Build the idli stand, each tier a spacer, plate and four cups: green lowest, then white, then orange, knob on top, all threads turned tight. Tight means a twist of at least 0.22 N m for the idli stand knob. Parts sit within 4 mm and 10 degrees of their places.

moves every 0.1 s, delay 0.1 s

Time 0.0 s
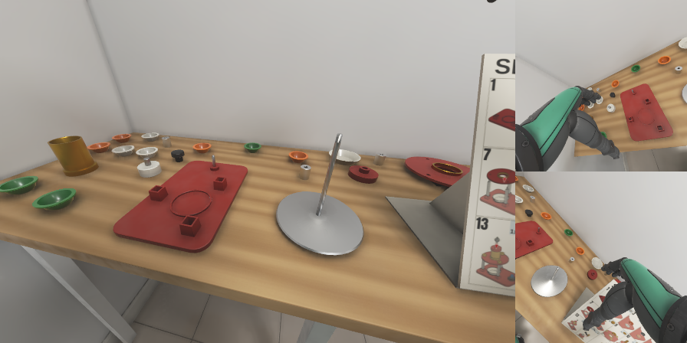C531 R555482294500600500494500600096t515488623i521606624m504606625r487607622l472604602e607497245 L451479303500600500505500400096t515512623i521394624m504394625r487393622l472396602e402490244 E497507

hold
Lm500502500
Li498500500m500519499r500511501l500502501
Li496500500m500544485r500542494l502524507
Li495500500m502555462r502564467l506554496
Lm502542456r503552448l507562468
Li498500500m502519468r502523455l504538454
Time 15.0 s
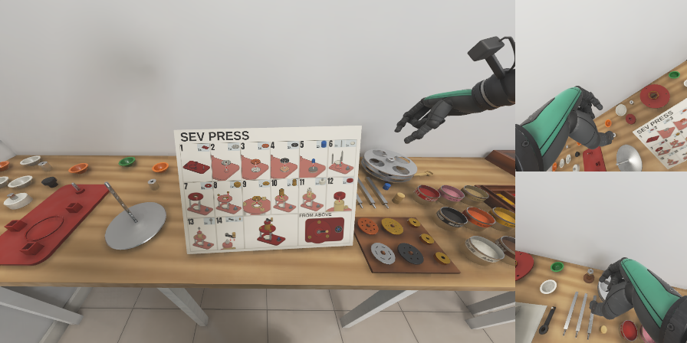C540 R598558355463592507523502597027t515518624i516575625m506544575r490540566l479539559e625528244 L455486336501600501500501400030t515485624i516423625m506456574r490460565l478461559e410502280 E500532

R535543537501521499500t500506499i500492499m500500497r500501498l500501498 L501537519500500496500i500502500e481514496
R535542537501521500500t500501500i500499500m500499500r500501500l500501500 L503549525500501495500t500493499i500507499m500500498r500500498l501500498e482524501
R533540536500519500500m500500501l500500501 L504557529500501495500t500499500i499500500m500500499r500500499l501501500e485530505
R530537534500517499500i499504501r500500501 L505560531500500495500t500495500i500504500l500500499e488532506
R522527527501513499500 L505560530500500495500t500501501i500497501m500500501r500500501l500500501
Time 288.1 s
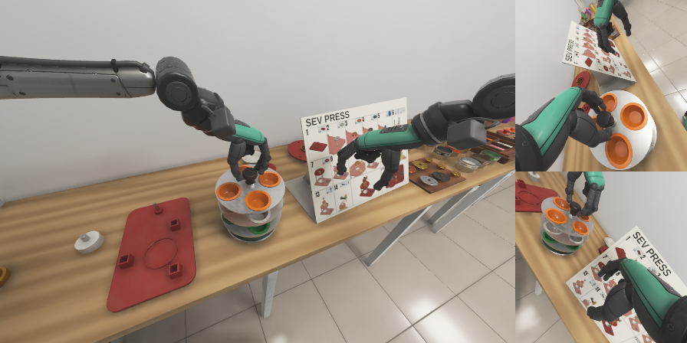C540 R558568324500600498428501569064t515508625i523586625m506586626r490540566l478539559e626535243 L494564326500600500423500436037t515479624i524427625m506427626r490460563l478460558e400507275 E500532

L500499499500447500500r500500502e534467501
L500499500500444500500r500500502
L501499500500443501500e553472507
L501500500500442501500
L501500500500442501500e558486509
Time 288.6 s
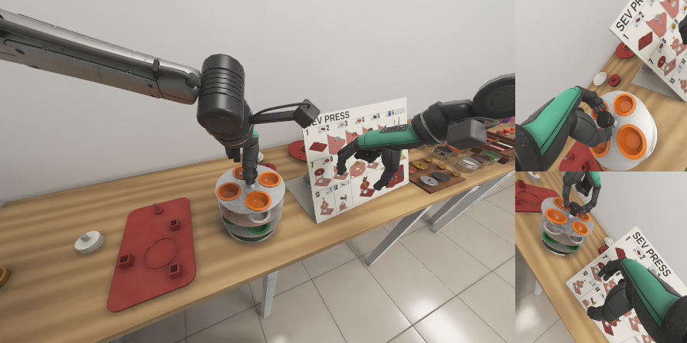C540 R558568324500600498428501569064t515508625i523586625m506586626r490540566l478539559e626535243 L494564326501600500506500400037t515479624i524427625m506427626r490460566l478461559e417491275 E500532

L501499499500442501500
L500500499499443501500
L500501498499443501500
L500501499499443501500
L501500499499447500500
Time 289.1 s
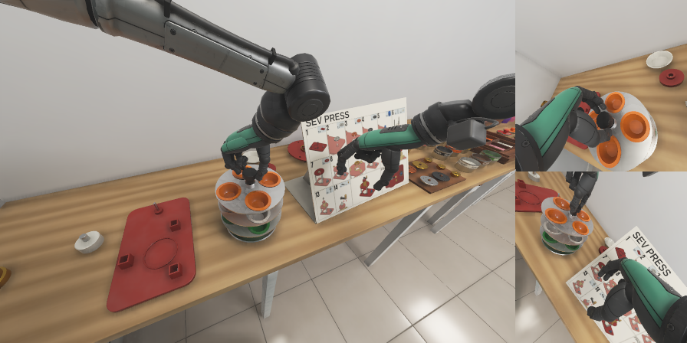C540 R558568324500600498428501569064t515508625i523586625m506586626r490540566l478539559e625535243 L494564326501600501588500453038t515479624i524427625m506427626r490460566l478461559e443490281 E500532

L501500499500457500500
L500500499500471500500
L500499499500486500500
hold
hold
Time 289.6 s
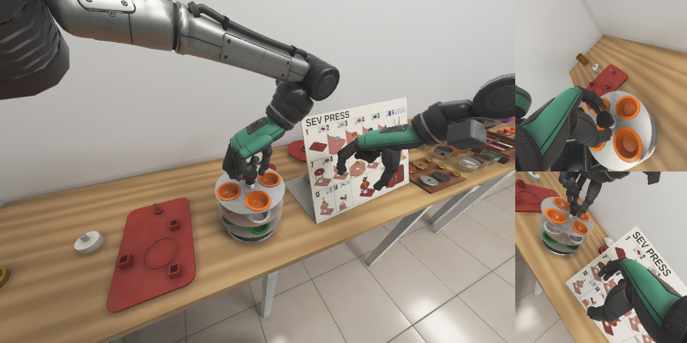C540 R558568324500600498428501569064t515508625i523586625m506586626r490540566l478539559e625535243 L494564326500600500599500517038t515479624i524427625m506427626r490460566l478461559e452496285 E500532

L500500500
L500500500500502500500t500496500i500505500m500505500
L499500500500508500500t500495500
L499500499500516500500t500498500i499501500m500502500
L499500499500526500500t501488498i499505499m500505498r500500498l501500499
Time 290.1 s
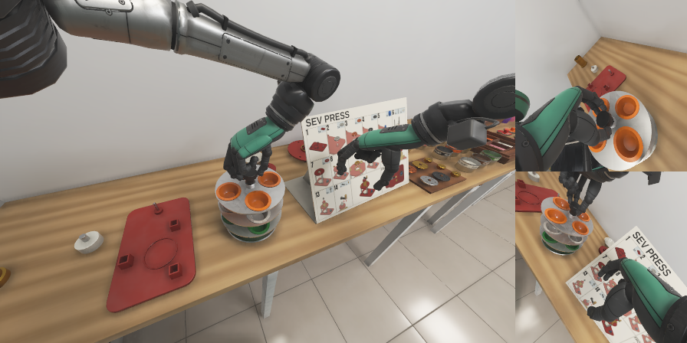C540 R558568324500600498428501569064t515508625i523586625m506586626r490540566l478539559e625535242 L494564326500600500600500510031t515477624i524431625m506431626r490460566l478461559e452496285 E500532

L500500499500536500500t502477494i499510498m500510496r500500497l501500497
L499500500500546500500t502473491i499513496m500512495
L499500500500553500500t501477492i499511497m500510496r500500497e465488490
L499500500500556500500t500479494m500510497r500500497l500500498
L499499500500557500500t500481495i499509498m500509498l500499498
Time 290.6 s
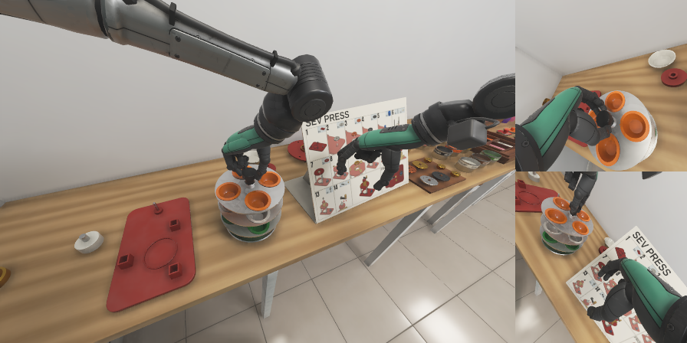C540 R558568324500600498428501569064t515508625i523586625m506586626r490540566l478539559e625535243 L494564326500600500579500439027t516474624i524432625m506432625r490460562l479461556e441491282 E500532

L499499500500557500500t500483496i499508498m500508498r500500497l501499498e447503489
L499500500500557499500t500486497i499507499m500506498r500500497l500499498
L500500500500557499500t499489497i499505499m500505498l500499498e445518489
L500500500500556499500t499492498i499504499m500504499r500499498l500500498
L500500500500554500500t499494498i499503499m500503499l500499498
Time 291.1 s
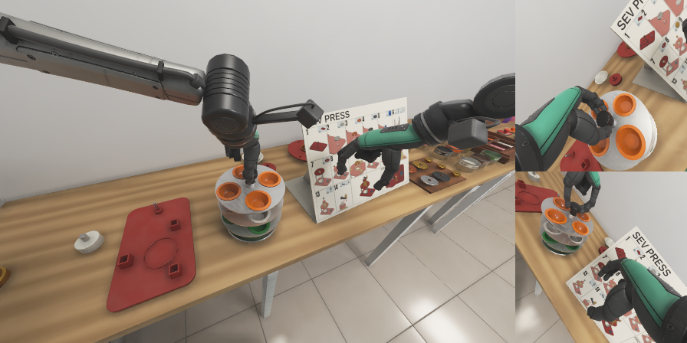C540 R558568324500600498428501569064t515508625i523586625m506586626r490540566l478539559e626535243 L494564326500600500489500401028t516475624i524432625m506432625r491460558l479459553e414495277 E500532

L500500500500552500500t499495499r499498500l500500499e466529495
L500500500499550499500t499492499m500504499r499498500
L500500500499548499500t500487497i499506499m500506498
L499500500499548499500t501483496i499508498m500508497r500499499
L499500500500549499500t501485497i499507499m500507498l500499500
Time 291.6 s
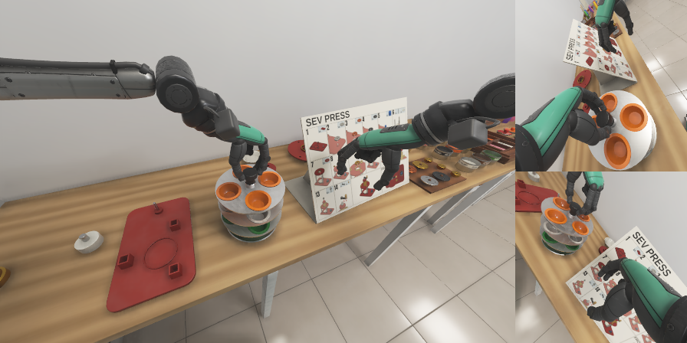C540 R558568324500600498428501569064t515508625i523586625m506586626r490540566l478539559e626535243 L494564326499600500415499447028t515475624i524432625m506432625r490458558l478459552e399510276 E500532

L500500500500551499500t501487497r500499498
L500500500500554500500t500489498i499506499m500506499
L500500500500557500500t500492498i499505499m500504499l500500499e533519527
L500501500500558500500t499494499i499503499m500503499
L500501500500557500500t499496499r500501501l501501501e548507525
